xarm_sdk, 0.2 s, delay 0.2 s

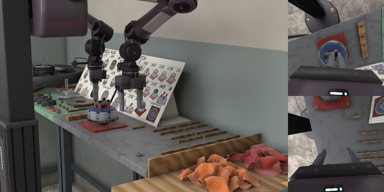R 288 -126 130, 0 0 -100, 100 0 0, 66. L 266 125 126, -1 1 -100, 39 92 0, 9. Base. Camera -521 -1466 508, 53 82 -21, 84 -54 0
right.set_servo_cartesian([288.3, -126.0, 130.5, 179.9, -0.2, 90.2])
right.set_gripper_position(508)
left.set_servo_cartesian([266.5, 124.8, 126.1, 179.9, -0.6, 156.9])
left.set_gripper_position(66)
base.move(0.0, 0.0, 0.0)

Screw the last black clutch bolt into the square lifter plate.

right.set_servo_cartesian([287.9, -126.0, 130.6, 179.8, -0.2, 90.2])
left.set_servo_cartesian([265.0, 126.5, 122.6, 180.4, -1.2, 158.6])
left.set_gripper_position(0)
